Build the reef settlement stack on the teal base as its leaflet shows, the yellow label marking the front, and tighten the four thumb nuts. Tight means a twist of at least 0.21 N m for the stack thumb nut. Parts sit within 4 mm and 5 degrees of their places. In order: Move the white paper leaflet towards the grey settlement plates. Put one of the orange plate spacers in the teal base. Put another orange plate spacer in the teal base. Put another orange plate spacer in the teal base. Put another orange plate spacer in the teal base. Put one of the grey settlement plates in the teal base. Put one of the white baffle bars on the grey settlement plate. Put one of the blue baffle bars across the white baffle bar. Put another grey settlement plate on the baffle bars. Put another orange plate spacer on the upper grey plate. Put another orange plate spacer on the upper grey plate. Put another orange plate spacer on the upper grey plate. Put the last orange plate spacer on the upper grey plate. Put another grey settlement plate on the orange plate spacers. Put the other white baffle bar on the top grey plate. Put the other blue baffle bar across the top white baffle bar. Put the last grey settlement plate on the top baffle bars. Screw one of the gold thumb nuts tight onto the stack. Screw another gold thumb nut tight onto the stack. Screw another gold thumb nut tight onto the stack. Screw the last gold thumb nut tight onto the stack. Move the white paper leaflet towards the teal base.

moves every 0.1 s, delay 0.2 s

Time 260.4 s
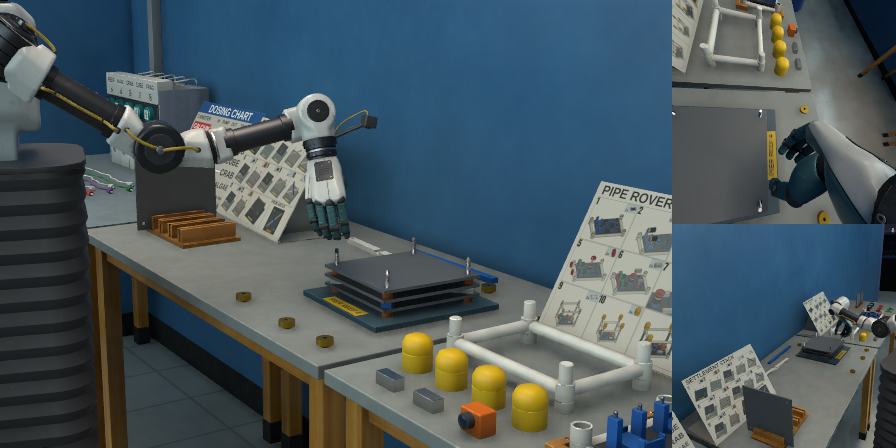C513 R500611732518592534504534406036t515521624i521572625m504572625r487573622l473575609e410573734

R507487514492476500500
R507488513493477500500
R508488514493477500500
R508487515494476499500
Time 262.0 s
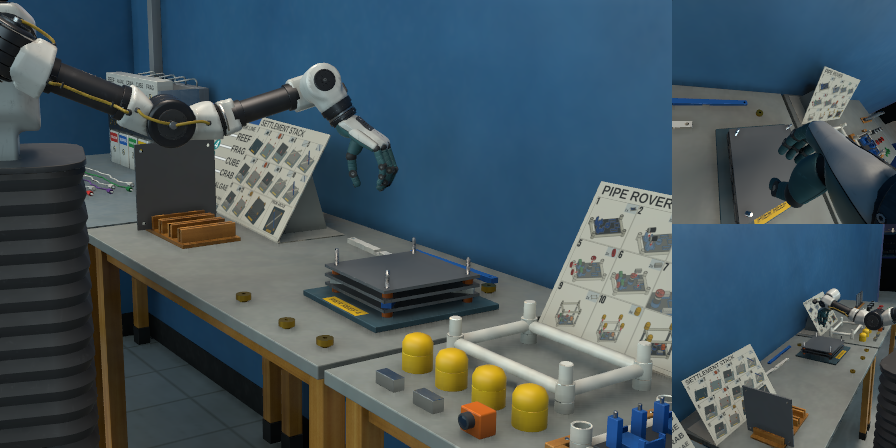C513 R514594756497600503599503486036t515521624i521572625m504572625r487573622l473575609e414561744

R502492509498489498500
hold
hold
hold
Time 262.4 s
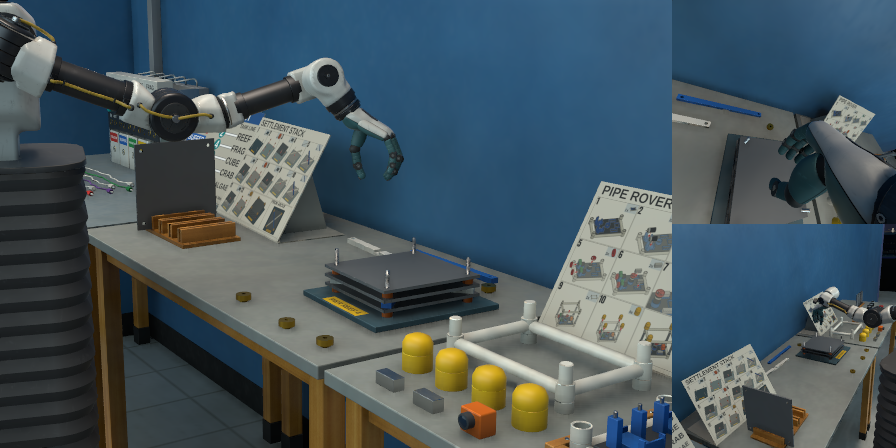C513 R516591760500600500600500504036t515521624i521572625m504572625r487573622l473575609e414559744

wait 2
R498499501
hold
R498498501500499500500
R498498501
hold
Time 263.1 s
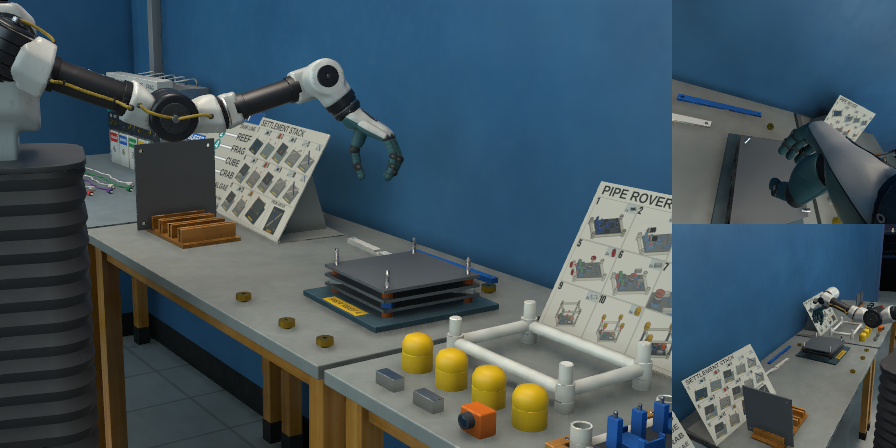C513 R516591760500600500600500504036t515521624i521572625m504572625r487573622l473575609e414559744

hold
B501499504
B503495515
B507490530
B511486546
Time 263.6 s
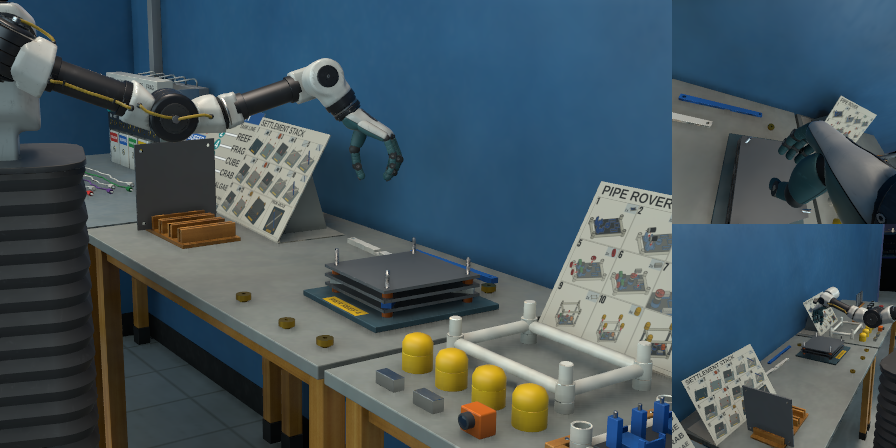C513 R515591761500600500600500505036t515521624i521572625m504572625r487573622l473575609e415559745

B514483558
B516480566
B517479570
B517479571
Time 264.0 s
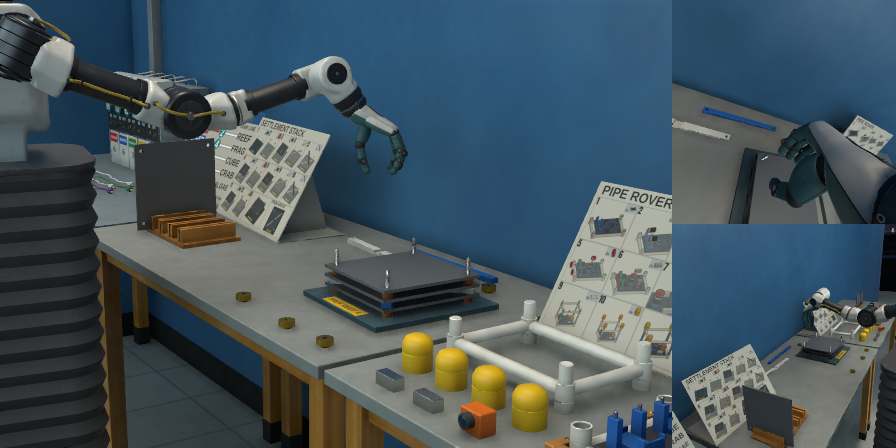C513 R520591784500600500598500520036t515521624i521572625m504572625r487573622l473575609e424559754

B516480566
B514483558
B511486546
B507491531
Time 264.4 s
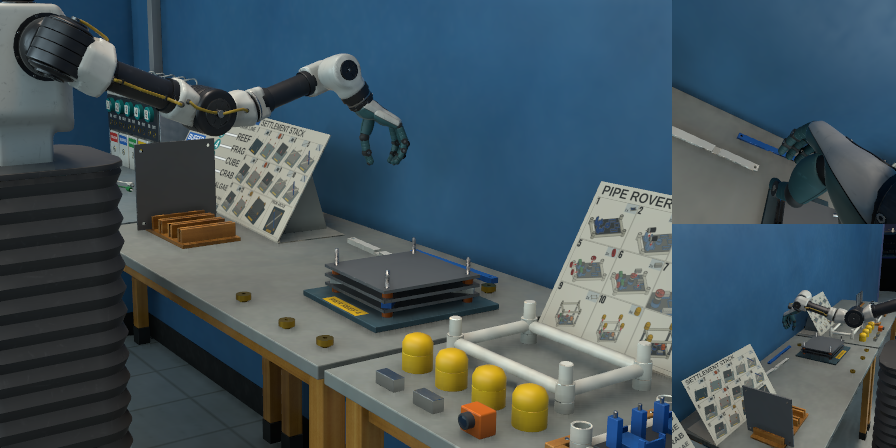C513 R521591816500600500592500539036t515521624i521572625m504572625r487573622l473575609e432559767

B503495515
hold
R497497499
hold
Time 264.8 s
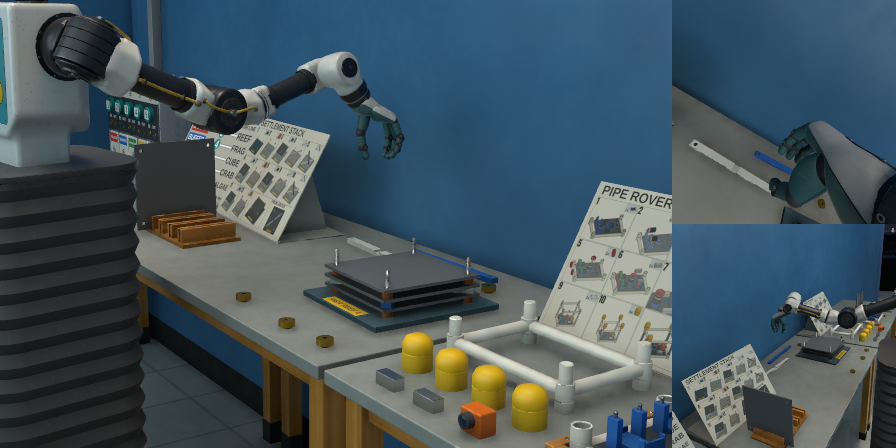C513 R519591828500600500589500546036t515521624i521572625m504572625r487573622l473575609e433559771

hold
hold
hold
hold
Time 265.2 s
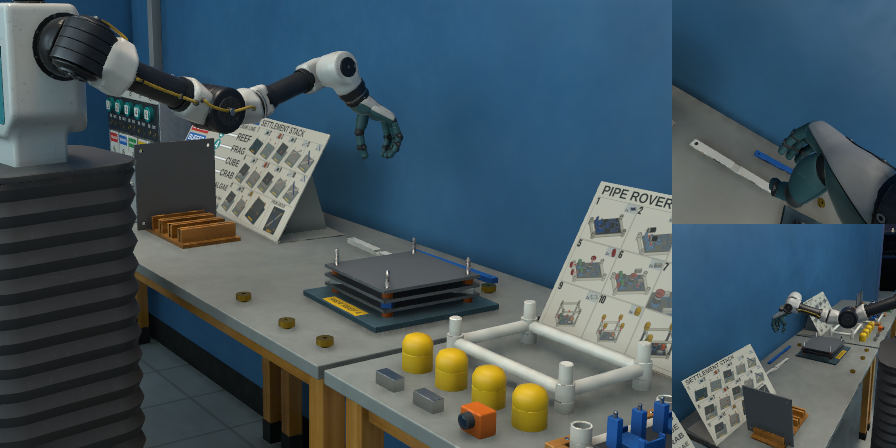C513 R519591828500600500589500546036t515521624i521572625m504572625r487573622l473575609e434559771

hold
hold
hold
R499499500
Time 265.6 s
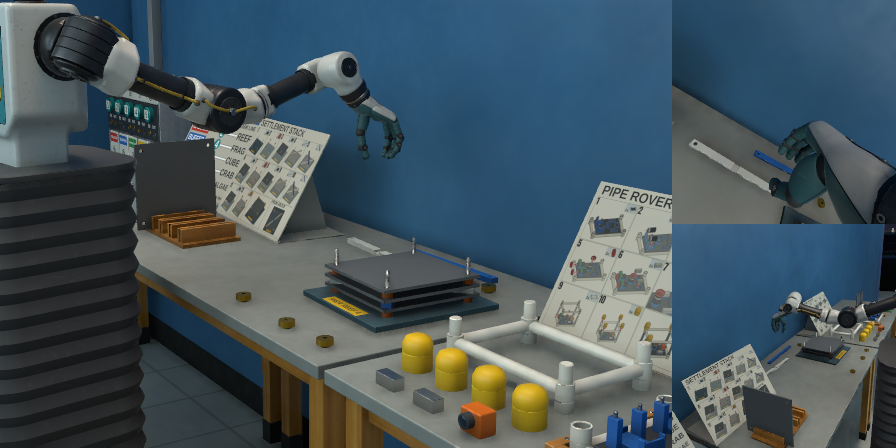C513 R519591828500600500589500546036t515521624i521572625m504572625r487573622l473575609e434559771

R499503500e501504500
R498510500e501512500
R498518500e501521500
R498522500e501525501
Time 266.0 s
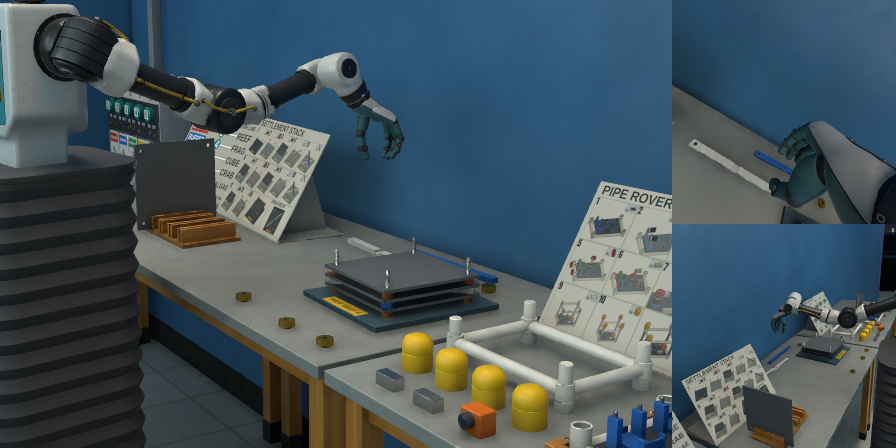C513 R519594828500600500589500546036t515521624i521572625m504572625r487573622l473575609e434561771

R499525500e501527500
R498525500e501526501
R498521500e502524501
R498516500500500500500e502522501
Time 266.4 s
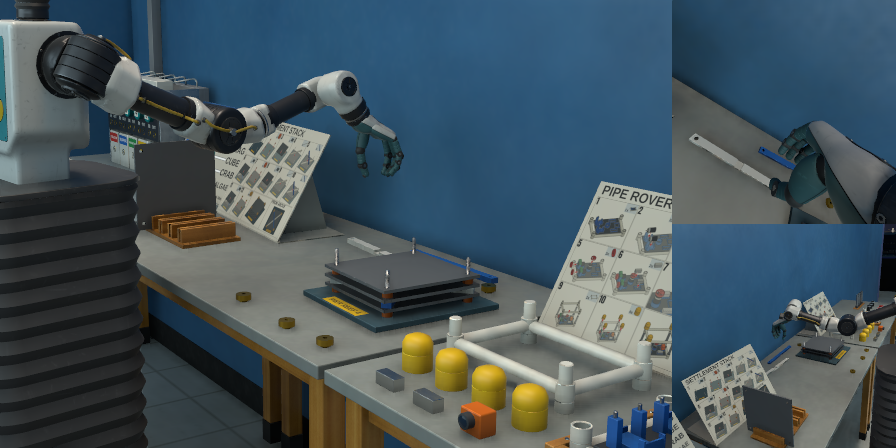C513 R519605828500600500589500546036t515521624i521572625m504572625r487573622l473575609e434572771

R499517500e503522502
R499518500e503523502
R499519500e502525502
R498517500e502525502
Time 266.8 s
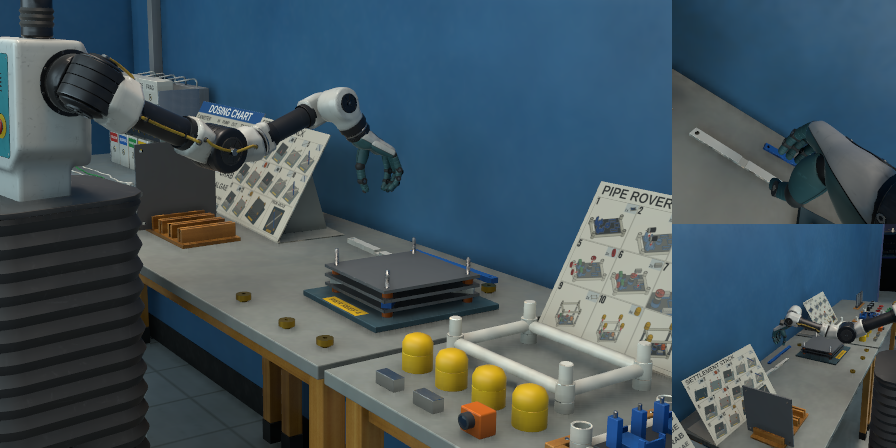C513 R519612828499600500589501546036t515521624i521572625m504572625r487573622l473575609e434579771

R498518500e502525502
R498518500e502525502
R498519500e503525502
R499518500e503525502
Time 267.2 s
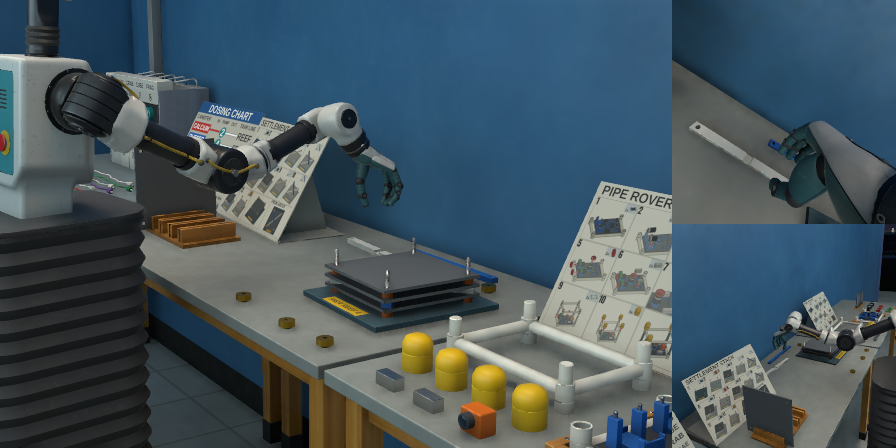C513 R519621828500600500589501546036t515521624i521572625m504572625r487573622l473575609e434593772

R499518500e503526502
R499518500e503527502
R498514500e503526503
R498508500e504522503
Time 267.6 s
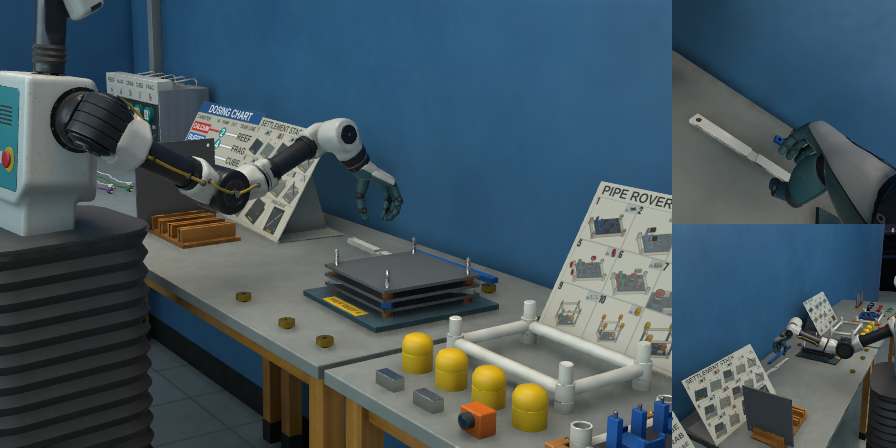C513 R519630828500600500589501546036t515521624i521572625m504572625r487573622l473575609e435604773

R498501499e503512502
hold
hold
hold
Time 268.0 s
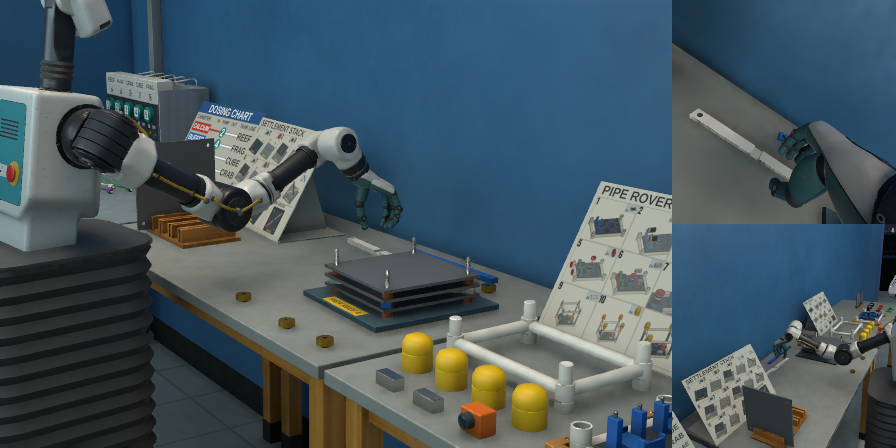C513 R519632828500600500589500546036t515521624i521572625m504572625r487573622l473575609e436611774

R499501500
hold
R501503502499500501500
R505511504496500504500
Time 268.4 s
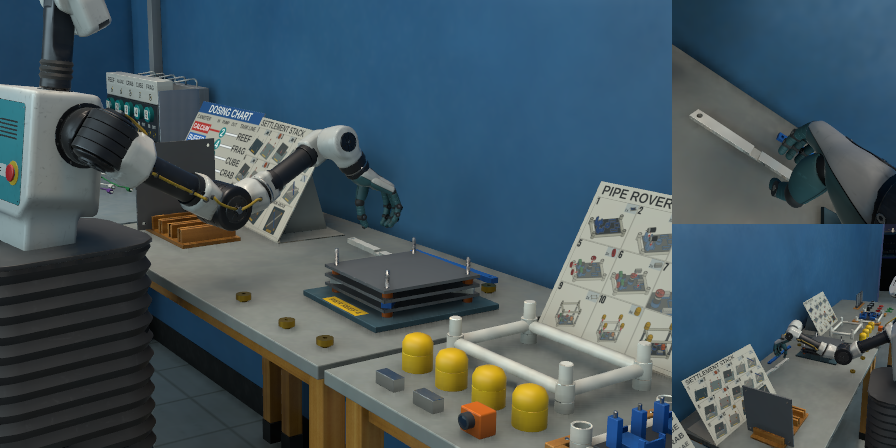C513 R519632828500600500589500546036t515521624i521572625m504572625r487573622l473575609e436610774

R510516507496500504500
R514517510501500499500
R514514510504500495500
R508507506
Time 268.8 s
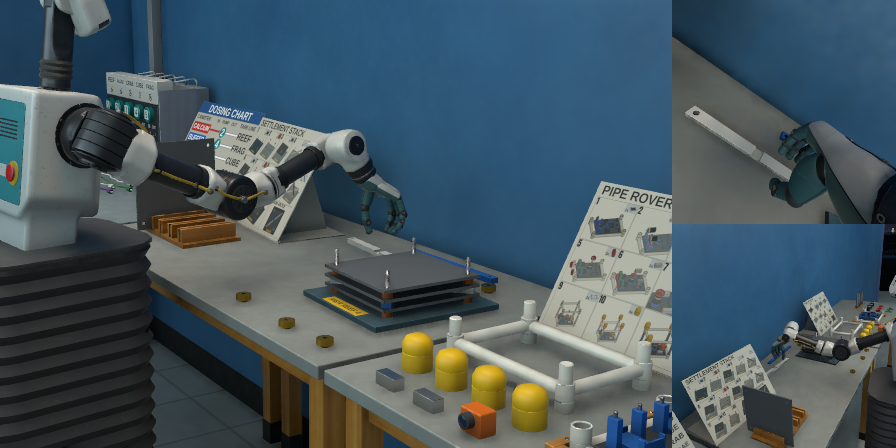C513 R523638830496600497589505546036t515521624i521572625m504572625r487573622l473575609e439604775

R502500502502500498500
hold
hold
R498511500
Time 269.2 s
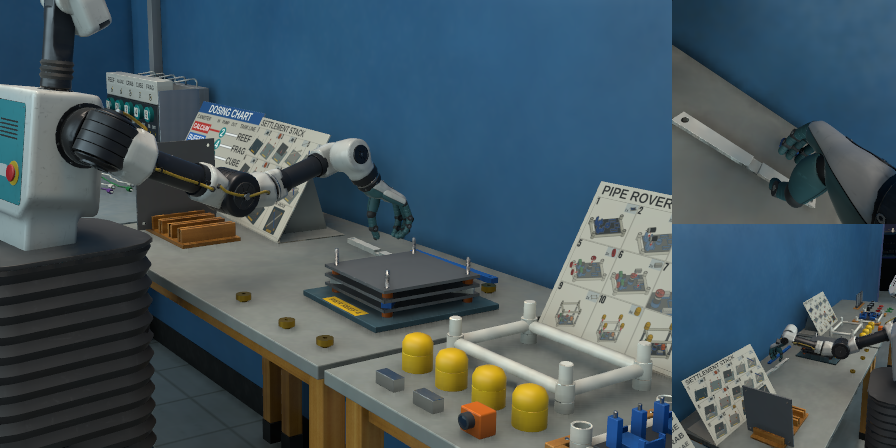C513 R526640832500600500589500546036t515521624i521572625m504572625r487573622l473575609e440604775

R498524500
R498530499
R499524499
R499514499
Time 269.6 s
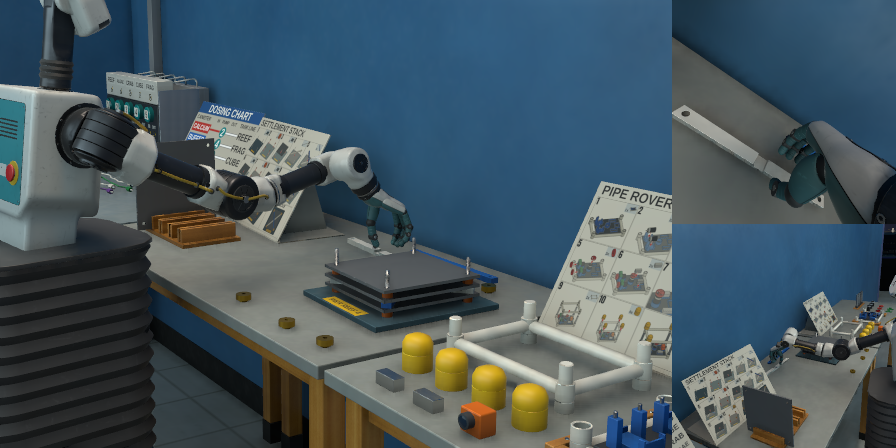C513 R525646832500600500589500546036t515521624i521572625m504572625r487573622l473575609e439605775

R498505500
hold
hold
Rt500504500i500496500m500495500r500495500l500494500
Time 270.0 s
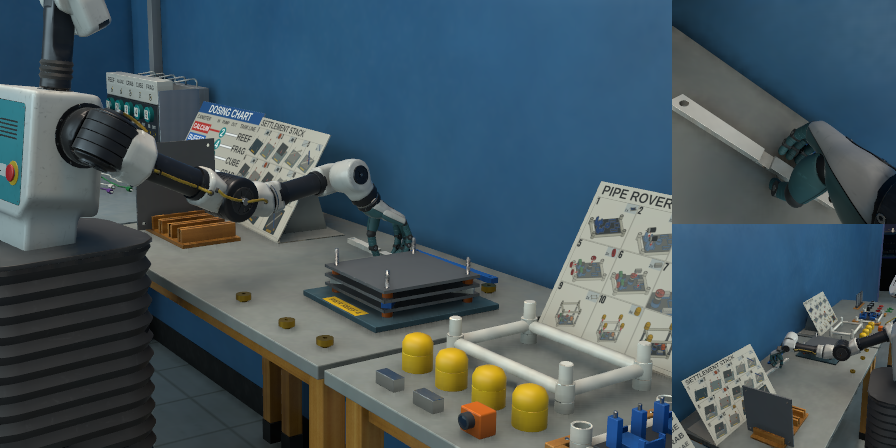C513 R526651832500600500589500546036t515521624i521572625m504572625r487573622l473575609e439606774

hold
Ri500496500m500495500r500495500
Rt500503500i500495500m500495500r500495500l500495500
Rm500495500r500495500l500495500
Rt500503501i500495500m500495500r500495500l500495500
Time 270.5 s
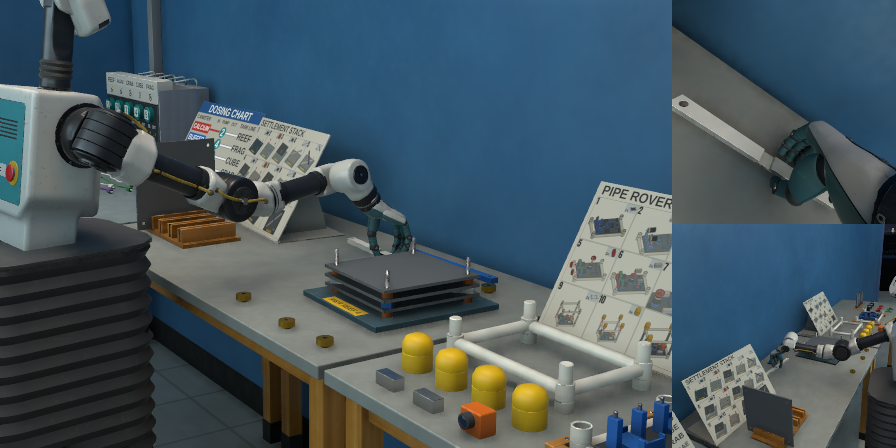C513 R526651832500600500589499546029t515524624i521569625m504567625r487568622l473569609e439606774

Rt500503501i500494500m500495500r500495500l500495500
Rt500504500i500494500m500495500r500495500l500495500
Rt500506500i500494500m500495500r500495500l500496500
Rt500501500i500494500m500500499r500494500l500495500
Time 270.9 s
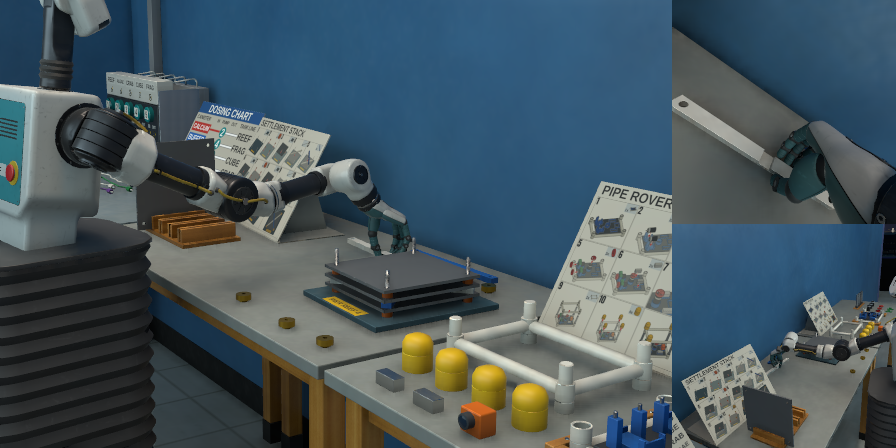C513 R526651832500600501589499546021t515527625i521564626m504562625r487562622l473564609e439606774

Ri500494500m500501500r500499500l500495500
R498502499t500505499i500498499m500498499r500498499
Rt501511497i500497498m500496499r501497499
Rt501515496i499495498m500495499r501498499l500499500
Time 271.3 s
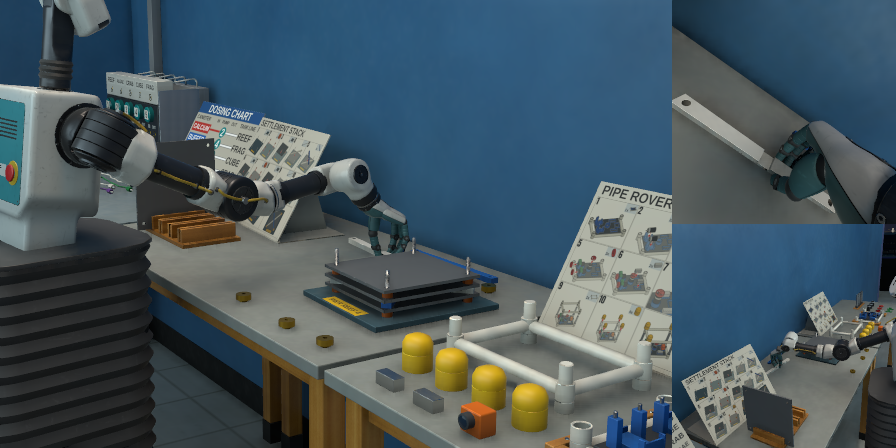C513 R526651832500600500589500546018t515526625i521559626m504560625r487558622l473557609e439605774

R498494499t501515496i499494498
R499479500r500498499
R503464492499497501500
R507454478496493504500i500493497
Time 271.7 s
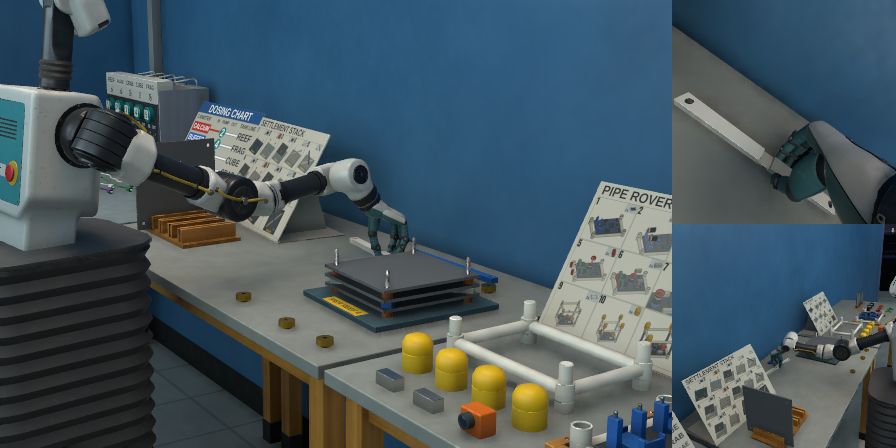C513 R526650832499600500589501546015t516529624i521559626m504559626r488558622l473555609e439605774

R512454463495489506500i500492497r500499500
R514457456497486507500
R515463452498484506500
R515465449500482504500t499513497r500498499
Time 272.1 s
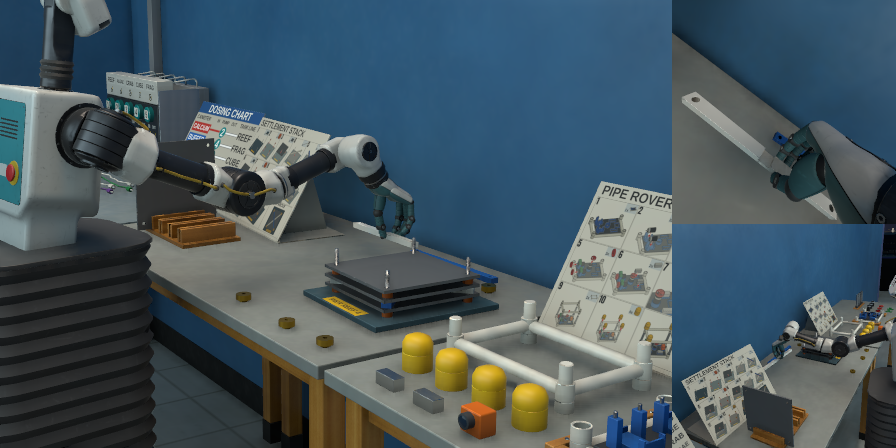C513 R529634822494600495583507555015t516529624i521560625m504558626r487557622l473555609e447600769

R514468447501481502500
R512471444501481500500
R508476442501481500500
R503481441502483501500
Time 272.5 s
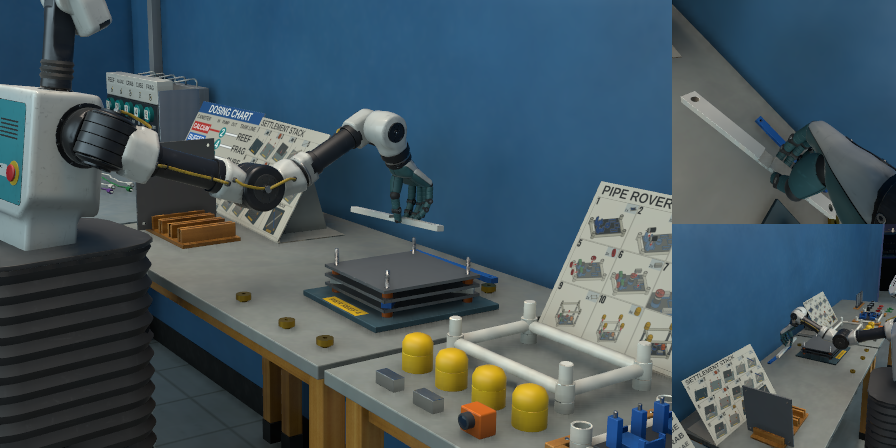C513 R535622804491599493569511572015t516529625i521560625m504558626r487557622l473555609e455597759

R500485439503485502500
R497489438504486503500
R495494438505487502500t498513496m501496498r501500500
R494497437504487500500
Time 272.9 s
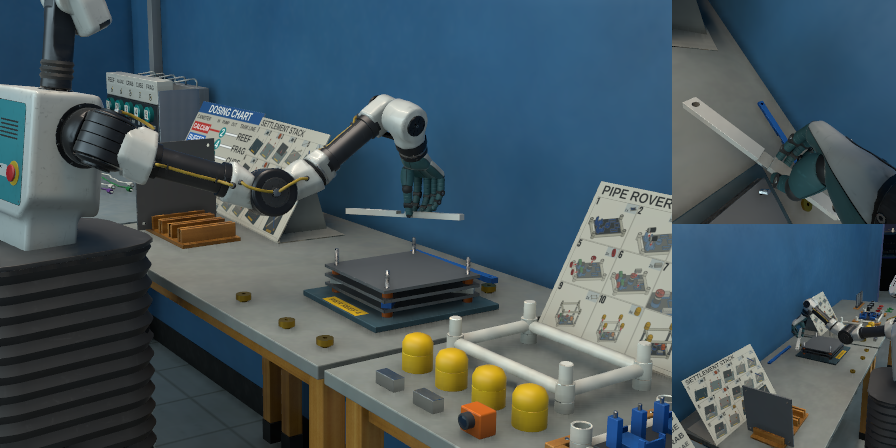C513 R538614776492600494547509588015t516529625i521560625m504558626r487557621l473555609e463598736

R494499438504487498500
R494500442503486496500
R494505453503488495500
R496511470502492496500
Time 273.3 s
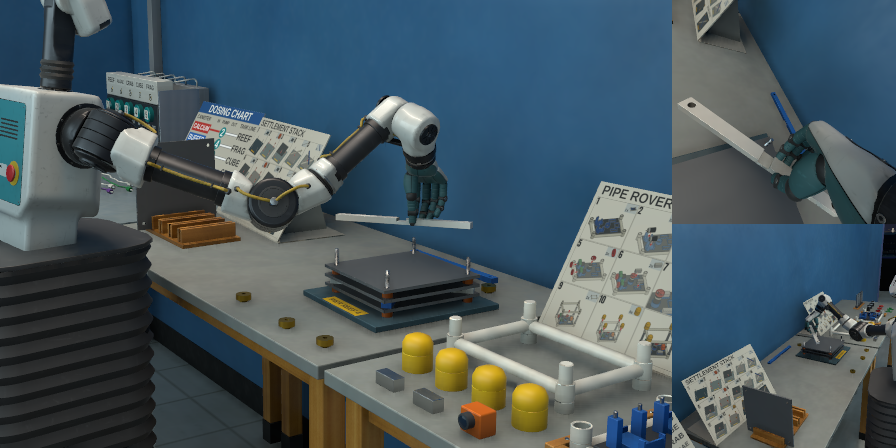C513 R536614752495600498529503596015t515529625i521559625m505559626r488558622l473555609e464599712

R497512484501496498500
R498506495
R498500499
hold
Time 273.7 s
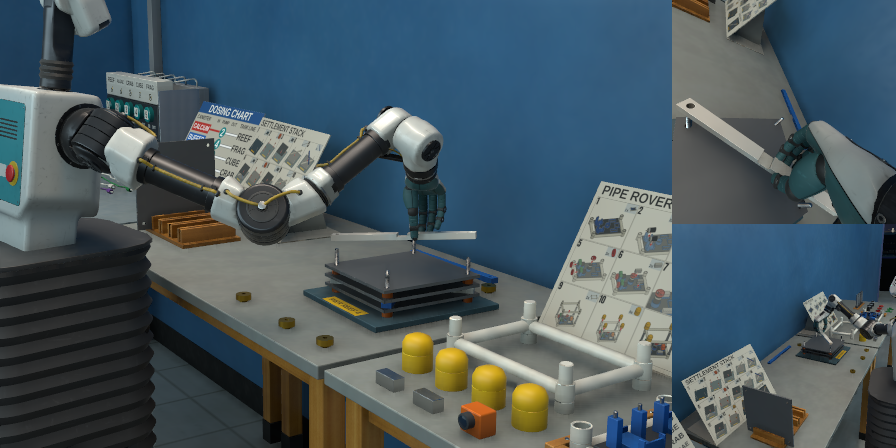C513 R535618740500600500519500598015t515528625i521559625m505559626r488558622l473555609e462600702

hold
R498503500501501500500
R497507500502501501500
R497508500t500513496i500494498m500495497
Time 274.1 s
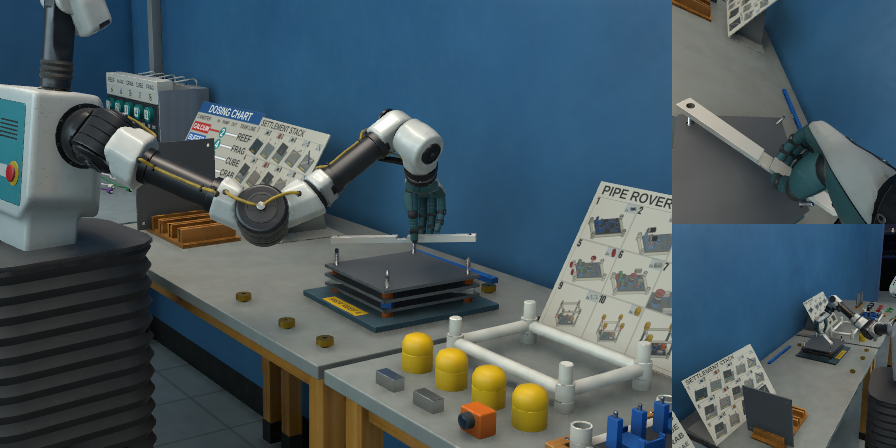C513 R535618740500600500519500598015t515528625i521559625m505559626r488558622l473555609e462600702

R498507500
R498507501
R498505501
R498502500
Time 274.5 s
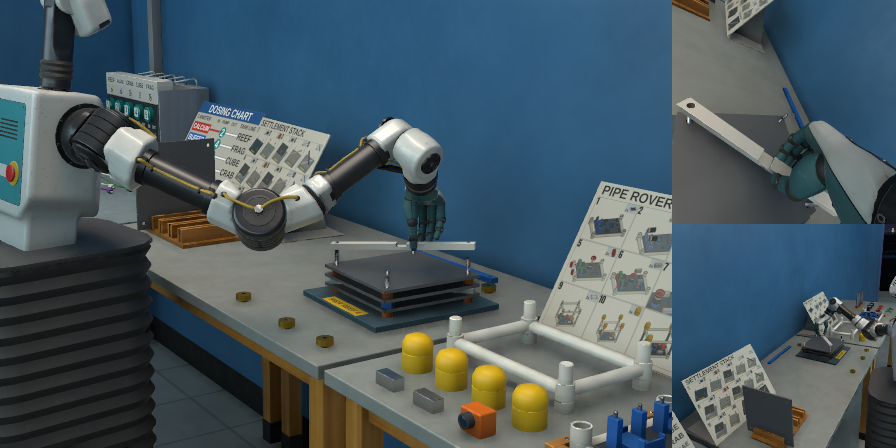C513 R535623740499600502520498598015t515529624i521559625m504558625r488558622l473555609e460602700

hold
hold
hold
R498499501501500501500
R499501501502500502500
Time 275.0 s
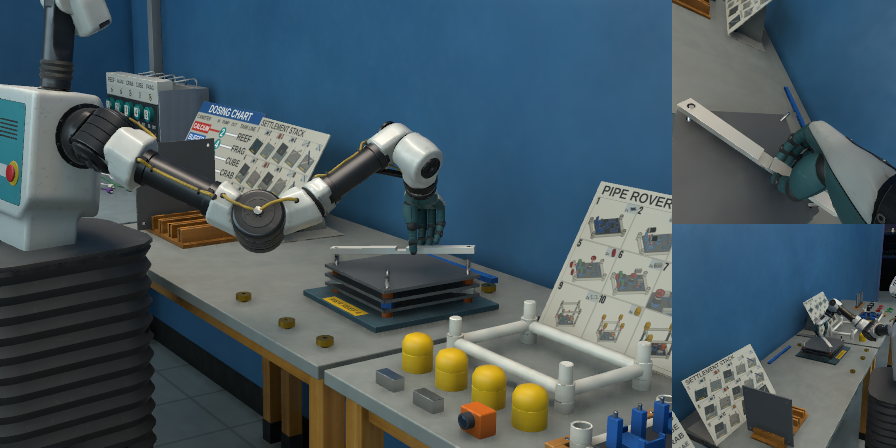C513 R535624740499600502520498598015t515529624i521559625m504558625r488558622l473555609e460602700

R499503501502500503500
R499506500501500503500
R499510500501500502500
R499514499
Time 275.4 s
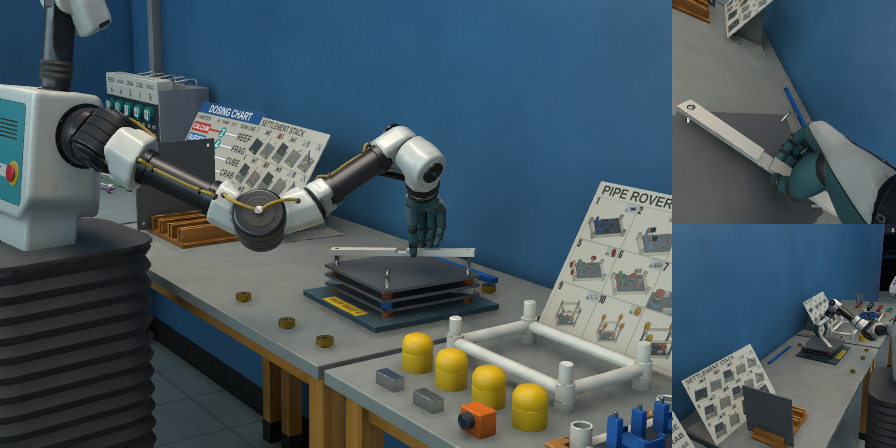C513 R535626741495600504520497598015t515529624i521559625m504558625r488558622l473555609e460602701

R499514499500500502500
R498511500500500502500t501513497m500495498r499499500
R498505501
hold
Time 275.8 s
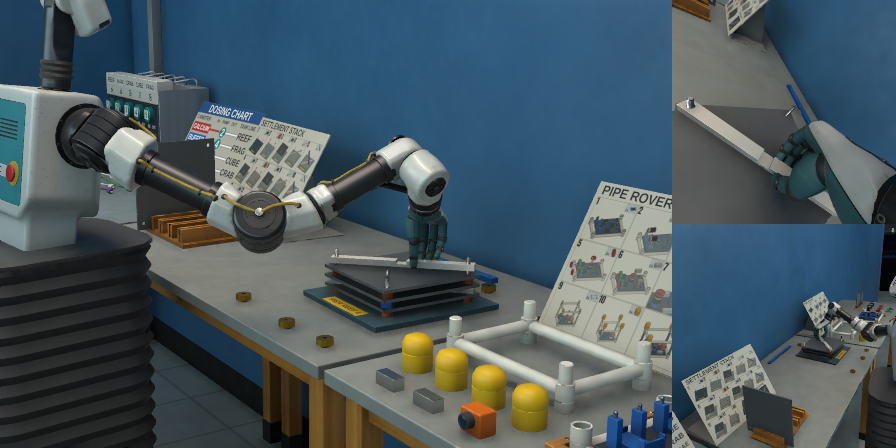C513 R535632741492600505520497598015t515529624i521559625m504558625r488558622l473555609e460603702

R498498500500500500500
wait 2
Rt500507499i500497499m500497499
R498497500t500501500i500500501m500499500r501500500
Rt500498500i500502500m500502500r500502500l500502500
Rt500496500i500504500m500504500r500505500l500505500
Rt500491499i500512499m500509499r500510499l500511500
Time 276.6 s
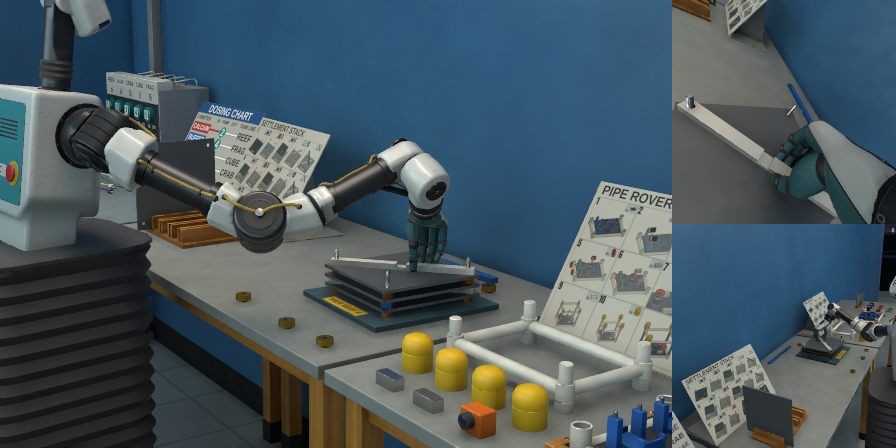C513 R535633741492600505520497598018t515527625i521561626m504559625r487559622l473555609e460603703

Rt500493500i500510500m500511500l500516500
Rt500498500r500509500l499513500
Rl500508500
hold
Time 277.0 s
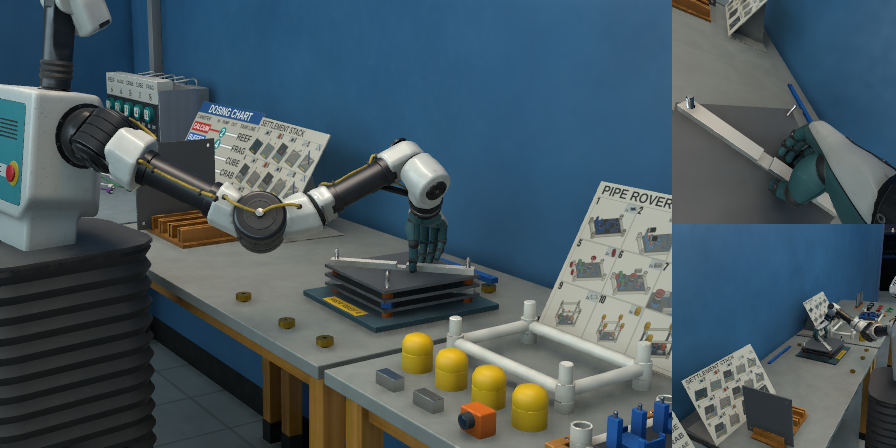C513 R535633741492600505520497598036t515520625i521571626m504570625r487569621l473571609e460603703

hold
Rt500501500
R499497500
R498491500500500499500
R497482500498500497500
R499473500496503496500t500499500i500501500m500501500r500501500l500501500
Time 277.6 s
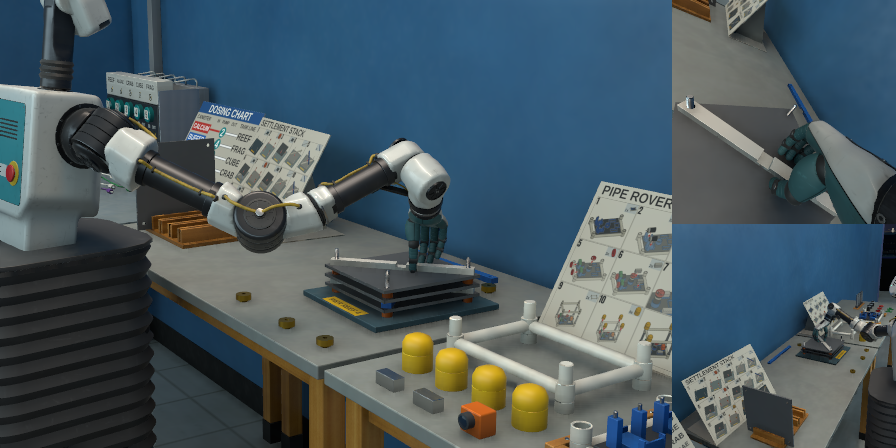C513 R536633741492600505520497598034t515522625i521571626m504571625r487572622l473574609e460603703

R502469501494508496500
R505473501493514498500
R508484500493519501500
R511492500495522502500
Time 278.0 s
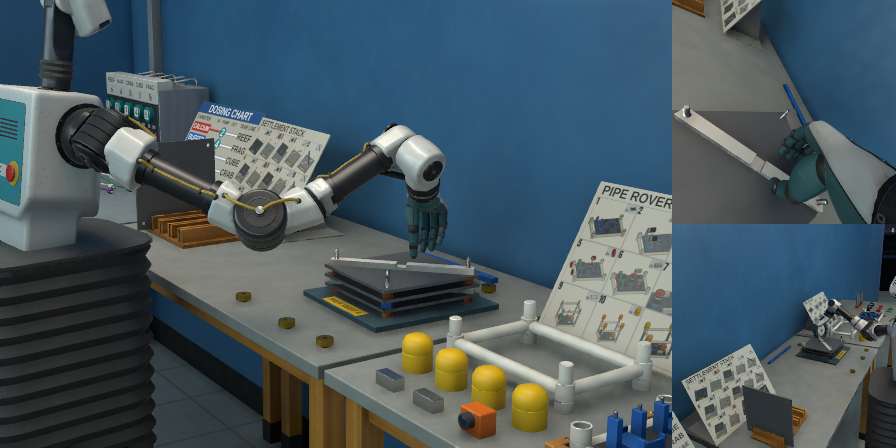C513 R537623740497600499527502596036t515522625i522572626m504572625r487573622l473574609e461602703

R512494500496523502500
R511493500496523501500
R510493499496523500500
R510494499497524500500
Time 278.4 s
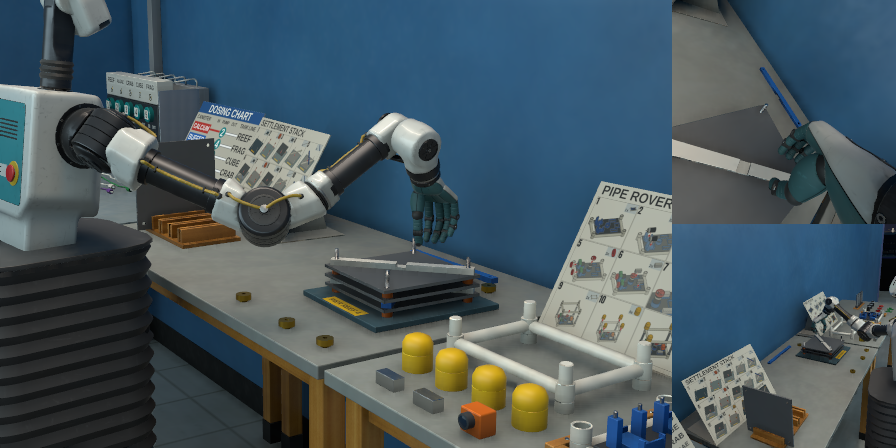C513 R541620740493600493555509583036t515521625i522572626m504572625r487573622l473575609e462602709

R511493499497524499500
R510493500497523499500
R509493500497523498500
R508493499497522498500
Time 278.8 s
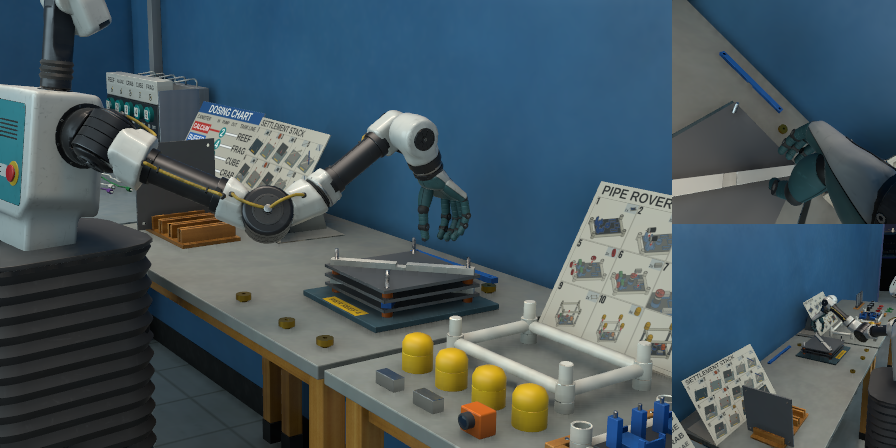C513 R546618739490599492579513560036t515521625i522572626m504572625r487573622l473575609e463602715

R507494499498520497500
R504495499499514498500
R501497500499507499500
hold
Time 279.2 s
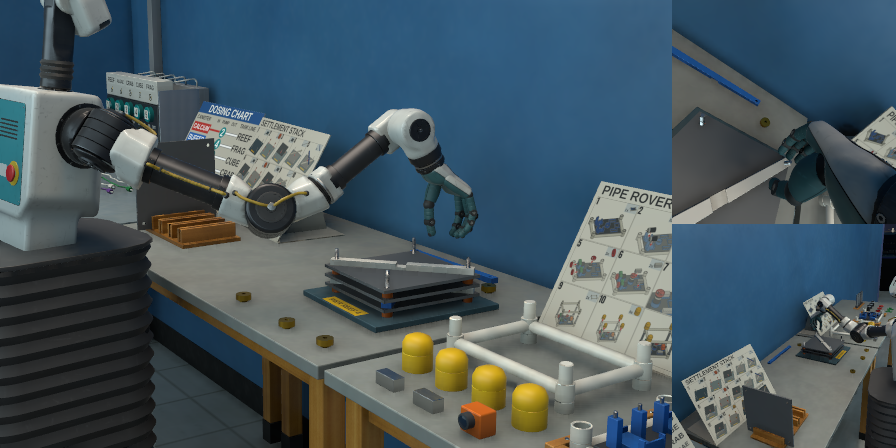C513 R550616739490599492594512533036t515521625i522572626m504572625r487573622l473575609e463602721

R498498500
hold
hold
B498497504
B496492511
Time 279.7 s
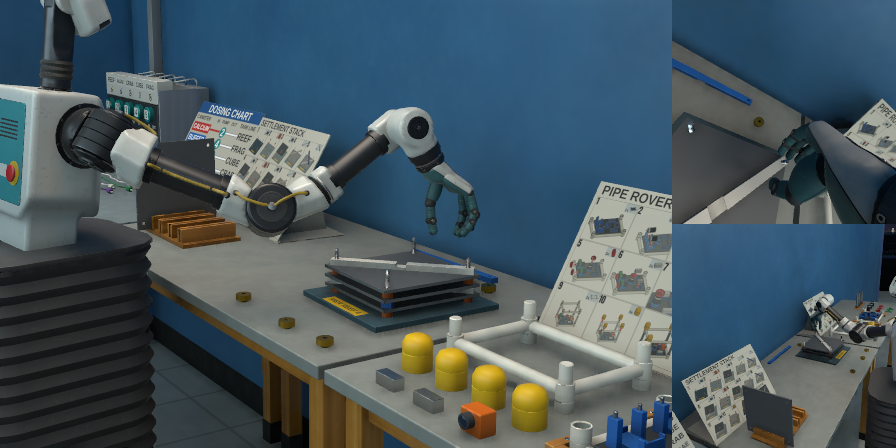C513 R550615739490599492595512530036t515521625i522572626m504572625r487573622l473575609e463602722

B493485520
B490479528
B487473535
B486469541
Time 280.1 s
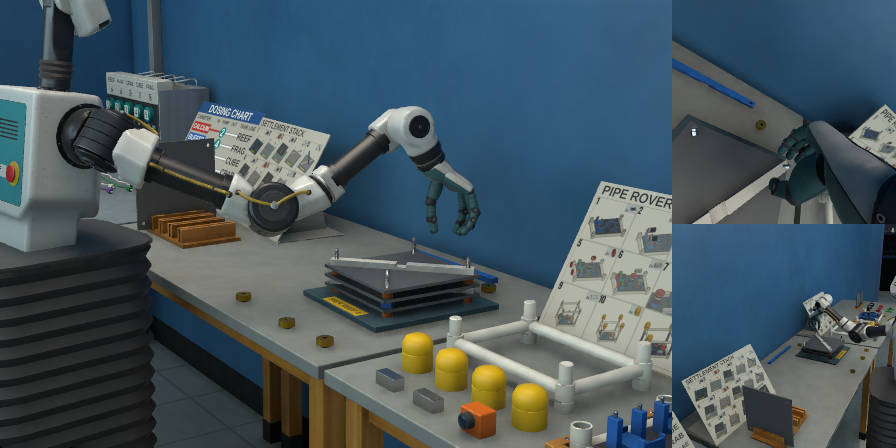C513 R551615742491599491594512533036t515521625i522572626m504572625r487573622l473575609e465602721

B484465547
B482461553
B481458556
B481456558
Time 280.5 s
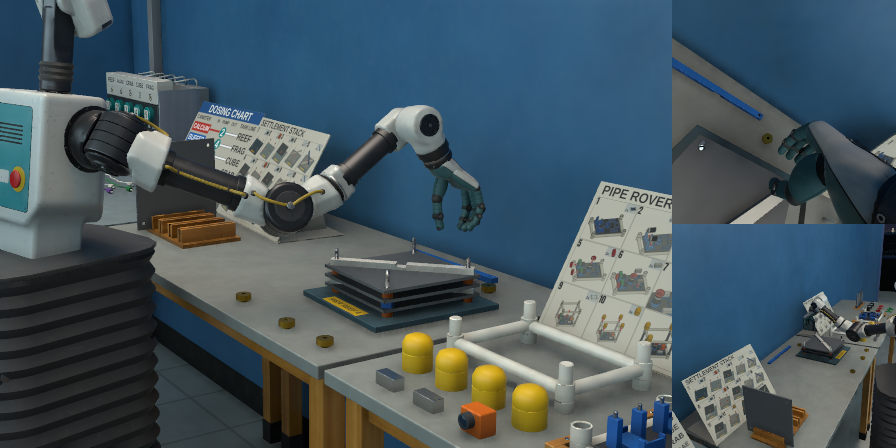C513 R555616754492599490588512546036t515521625i522572626m504572625r487573622l473575609e474602722

B481456558
B480456558
B481457557
B482459555
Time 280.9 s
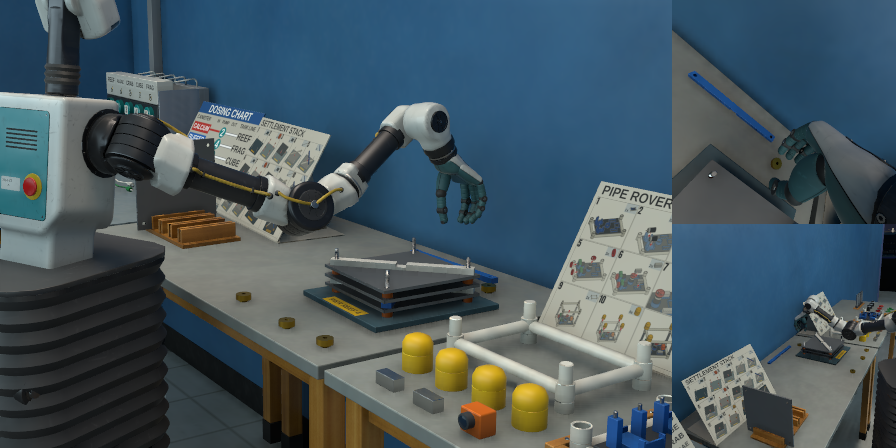C513 R558615768493599489580512558036t515521625i522572626m504572625r487573622l473575609e480602724

B483463550
B485467544
B486470539
B488476533
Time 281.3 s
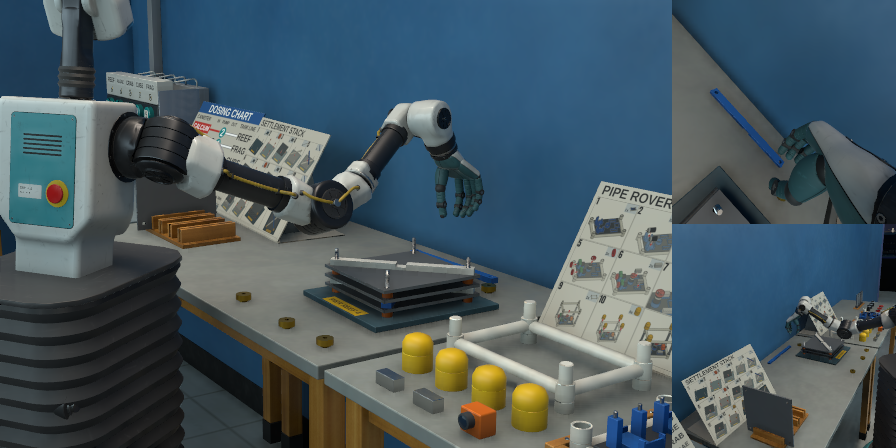C513 R558616783495599488570512570036t515521625i522572626m504572625r487573622l473575609e488602728

B491482525
B494488516
B497494508
hold
